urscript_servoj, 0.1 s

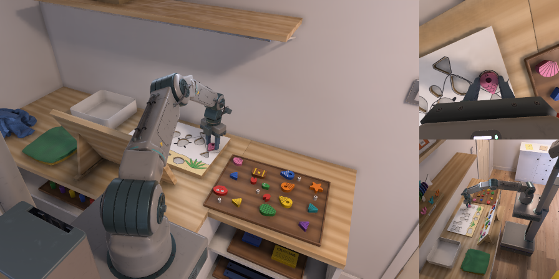R joints -22 73 -25 58 30 54 13, 717 121 38, 0 0 -100, -30 -96 0, 40. Torso joints 611. Base. Camera -262 -325 861, 73 34 -59, 44 -90 2
servoj([-0.3873, 1.2791, -0.4440, 1.0123, 0.5269, 0.9477, 0.2247])
rq_move(162)
set_torso([0.611])
set_base([0.000, 0.000, 0.0000])

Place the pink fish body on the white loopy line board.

servoj([-0.3870, 1.2815, -0.4438, 1.0103, 0.5271, 0.9473, 0.2252])
rq_move(127)
set_base([0.000, 0.000, -0.0003])
